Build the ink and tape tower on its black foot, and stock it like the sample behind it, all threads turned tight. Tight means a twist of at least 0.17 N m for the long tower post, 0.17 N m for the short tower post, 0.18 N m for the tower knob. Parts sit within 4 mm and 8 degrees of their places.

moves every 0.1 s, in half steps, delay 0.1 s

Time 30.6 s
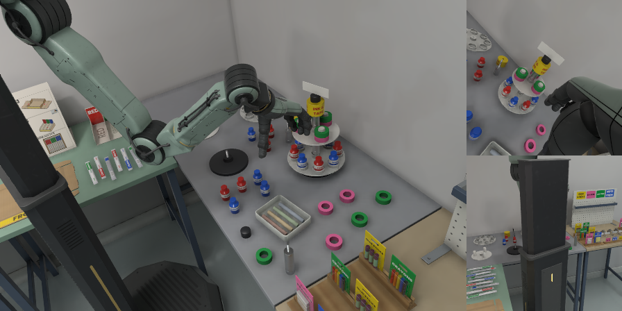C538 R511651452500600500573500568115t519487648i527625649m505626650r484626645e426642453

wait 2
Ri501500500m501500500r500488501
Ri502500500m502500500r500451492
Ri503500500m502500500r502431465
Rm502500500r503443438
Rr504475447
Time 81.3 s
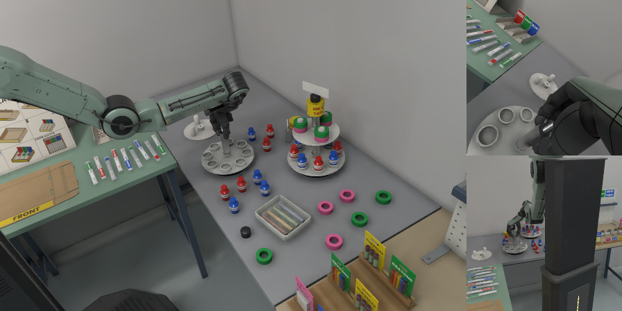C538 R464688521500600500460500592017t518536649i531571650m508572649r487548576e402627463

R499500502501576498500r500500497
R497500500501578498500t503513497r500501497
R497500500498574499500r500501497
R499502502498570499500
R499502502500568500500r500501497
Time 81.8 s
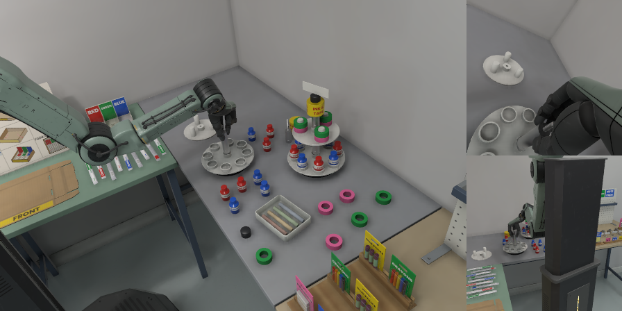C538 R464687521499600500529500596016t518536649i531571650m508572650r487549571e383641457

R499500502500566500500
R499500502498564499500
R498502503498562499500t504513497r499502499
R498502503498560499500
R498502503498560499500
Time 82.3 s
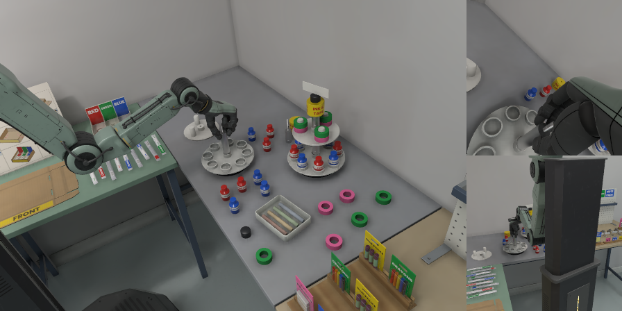C538 R464687521499600500579500561016t518536649i531571650m508572649r487551568e371646456

R498502503498562499500
R498502503498562499500
R498502503497562500500
R498502503497566500500
R499502504497570500500
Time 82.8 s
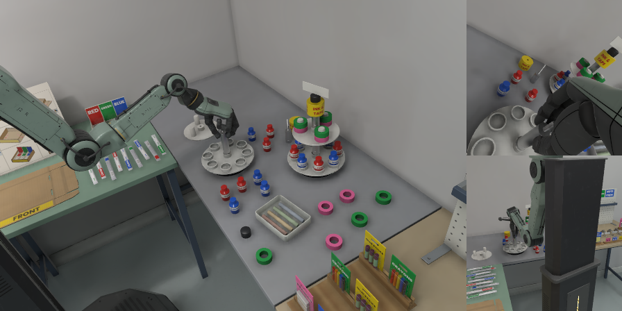C538 R464687521500600501600500507016t518537649i531572650m508572650r486552567e369645461

R499502504497572500500
R499502504497576500500
R499502504497578500500
R499502504497580500500
R500500503499580502500t505512497i498492498
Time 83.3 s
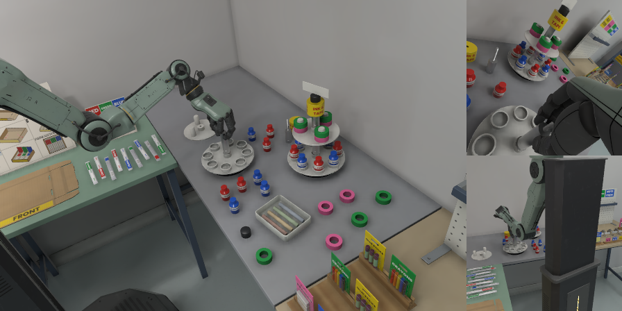C538 R464688521501600501581500441016t518537649i531572650m508572650r486552567e376638474

R500500503498574503500
R500502503498566503500
R500502503499562502500
R500500503499554502500
R500500503499542502500
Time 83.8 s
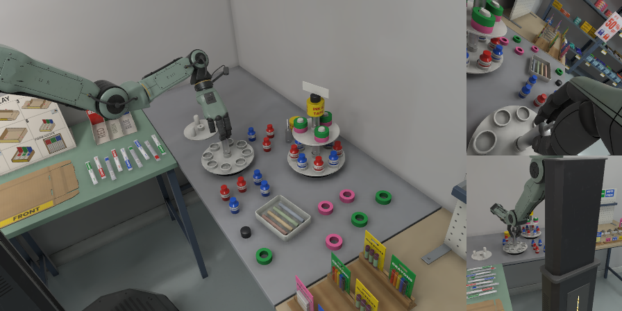C538 R464688521501600500526500404016t519537649i531572651m508572650r486552567e391622489

R500500503499522502500
R499500502500508503500
hold
hold
R500500503499498502500t503510497i498493497m500496498
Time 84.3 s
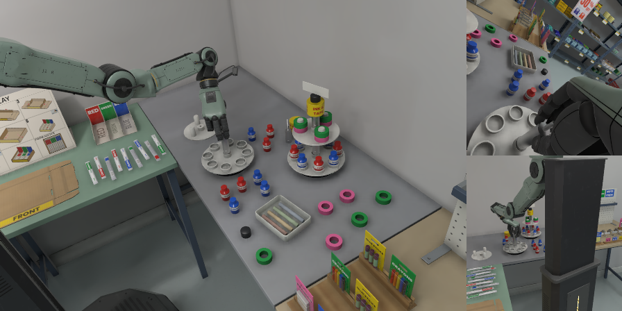C538 R464688521500600500506500400016t520537649i531572651m508572649r486552567e397614493

R500500503500496500500t501504499i499497499m500498499
R500500503500496500500t500499500i501500500m500501500
R502500501500492500500i501500500
R502502501500474500500t500499500i500501500m500501500
R500502500500454500500t500499500
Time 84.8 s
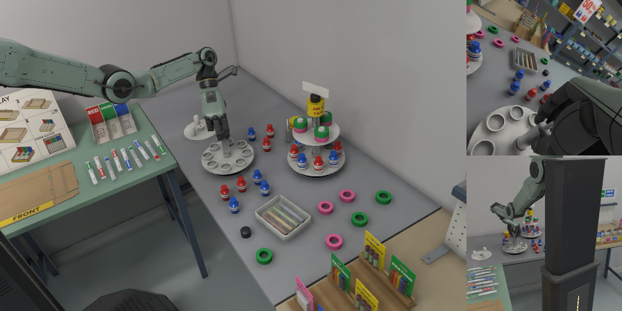C538 R464688521500600500510500400019t520536649i532574651m508573650r486552567e396615493

R499500502500442500500t500497500i499502500m500502500
R500500500500434500500t500496500i499504500m500504500
R500500500500430500500t500497500i499504499m500504499
R500502500501424498500t500499500r500500501
R498502499501420498500t500501500i500502500m500501500r500498505
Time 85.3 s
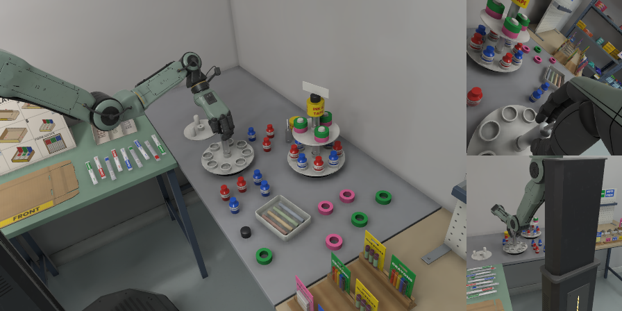C538 R464688521499600500560500420027t519532649i531578650m508578650r486552567e383631482

R500502497500420500500i500501500r500499506
R501500498501422498500i501500500r500499506
R500500500501426498500t500501500i500499500r501499506
R498502499503430500500r501498505
R500502500502432501500r500498504
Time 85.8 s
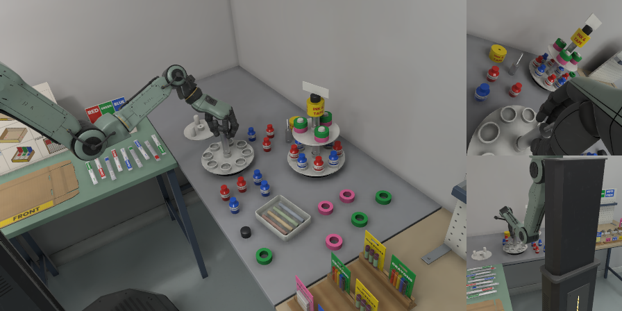C538 R464687521500600499598500482027t520533649i531579650m508579650r486550575e371643466

R501502498502434501500
R501500498503438500500
R501502498503440500500
R500500500502440501500
R500502500502440501500
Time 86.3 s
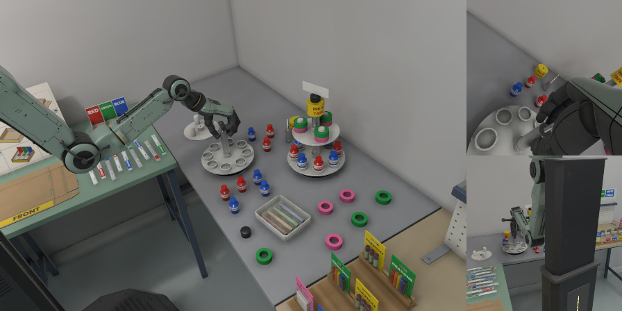C538 R464687521500600500590500543027t520533649i531579650m508579650r486548579e369646457

R501500498502440501500
R501500498500438500500
R500500500500436500500
R500502500500434503500
R500500500500432503500
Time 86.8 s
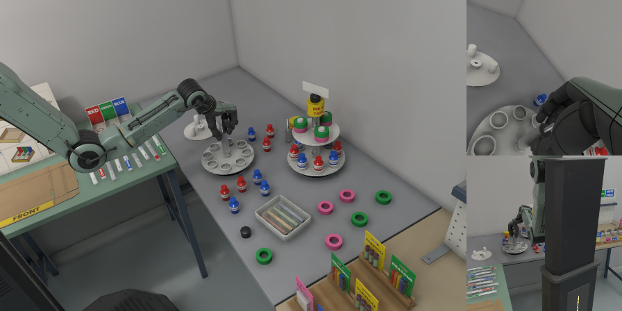C538 R464688521501600499552500586027t520533649i530579650m508579650r486548579e376644456

R503500500502428501500
R501500498502426501500
R500498500499424502500
R500498500499424502500
R500498500500430503500
